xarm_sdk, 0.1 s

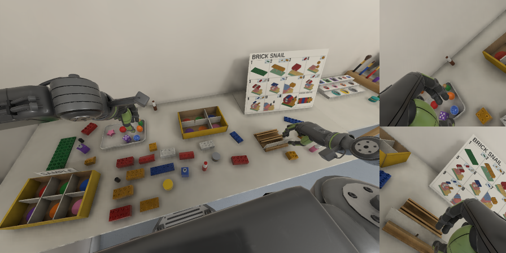R 273 -513 57, 27 0 -96, 96 -1 27, 18, tips 15 30 124, 24 64 125, 7 64 125, -10 40 66, -22 39 59. L 420 97 175, 0 0 -100, -99 11 0, 31, tips 15 -24 125, 24 -70 125, 6 -70 126, -10 -40 66, -21 -39 59. Base. Head -15 51. Camera 93 -21 517, 60 -16 -78, -26 -97 0
right.set_servo_cartesian([273.0, -513.5, 57.0, 164.5, -0.3, 89.5])
right.set_gripper_position(162)
right.move_thumb(14.8, 30.4, 124.0)
right.move_index(23.7, 63.5, 125.4)
right.move_middle(6.6, 64.0, 125.3)
right.move_ring(-9.7, 40.3, 66.0)
right.move_little(-21.5, 38.9, 59.3)
left.set_servo_cartesian([420.3, 96.9, 175.1, -180.0, 0.1, -96.5])
left.set_gripper_position(274)
left.move_thumb(14.9, -24.0, 124.6)
left.move_index(23.9, -70.0, 125.1)
left.move_middle(6.1, -69.8, 125.6)
left.move_ring(-9.9, -40.1, 65.9)
left.move_little(-21.4, -39.1, 59.4)
base.move(0.0, 0.0, 0.0)
head.move(-15.1, 51.2)

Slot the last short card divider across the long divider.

right.set_servo_cartesian([273.5, -512.6, 41.8, 164.5, -0.2, 89.4])
right.set_gripper_position(161)
right.move_thumb(15.0, 30.4, 124.0)
right.move_index(23.7, 63.3, 125.4)
right.move_middle(6.6, 64.1, 125.3)
right.move_ring(-9.7, 40.3, 66.2)
right.move_little(-21.3, 38.9, 59.3)
left.set_servo_cartesian([420.2, 96.9, 175.2, -180.0, 0.1, -96.5])
left.move_thumb(15.0, -23.8, 124.6)
left.move_index(24.2, -69.7, 125.1)
left.move_middle(6.1, -69.9, 125.5)
left.move_little(-20.8, -39.2, 58.7)
